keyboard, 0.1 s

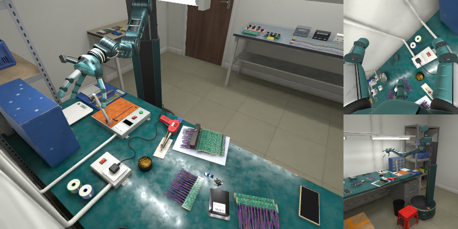R -334 403 548, -28 71 -65, 25 70 66, 148, tips 0 -84 153, 73 42 153, -73 42 152. Base. Camera 1560, 0 66 75, 100 0 0

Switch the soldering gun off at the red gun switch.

> f7
